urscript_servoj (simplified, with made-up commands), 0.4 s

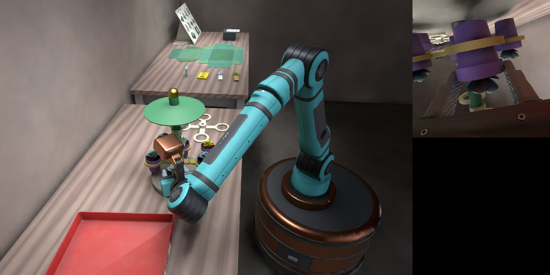R joints -31 22 99 -60 103 128, 728 179 123, 5 -95 -29, 100 6 -2, 57. Base. Camera 779 913 747, -18 -81 -56, -97 22 -1
servoj([-0.5384, 0.3902, 1.7211, -1.0526, 1.8020, 2.2326])
rq_move(122)
set_base([0.000, 0.000, 0.0000])

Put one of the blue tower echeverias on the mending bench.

servoj([-0.5604, 0.4048, 1.6749, -1.1496, 1.9178, 2.1509])
rq_move(127)
set_base([0.000, 0.000, -0.0001])
